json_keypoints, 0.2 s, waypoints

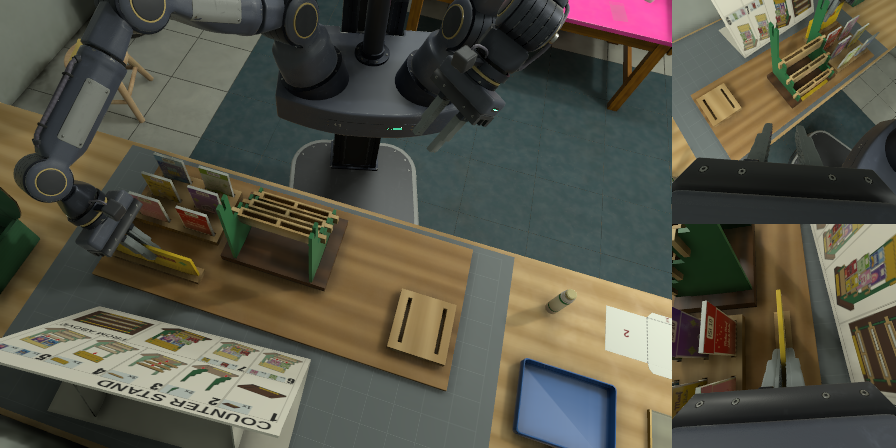R 559 -421 76, 13 50 -86, 96 -26 -1, 5. L 410 70 274, 30 -47 -83, -84 -54 0, 31. Base. Camera 914 -93 874, -48 2 -88, -4 100 5
{"right": {"points": [543.6, -480.8, 178.7, 547.1, -417.6, 76.0, 571.4, -424.3, 75.8]}, "left": {"points": [373.7, 126.7, 373.5, 388.4, 56.5, 273.9, 431.5, 84.0, 274.0]}, "base": [0.0, 0.0, 0.000]}

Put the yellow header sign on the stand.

{"right": {"points": [543.8, -478.0, 211.4, 549.9, -415.5, 108.7, 569.2, -420.7, 108.6]}, "left": {"points": [373.8, 126.6, 373.5, 388.4, 56.4, 274.0, 431.6, 83.9, 274.1]}, "base": [-0.1, -0.1, 0.000]}
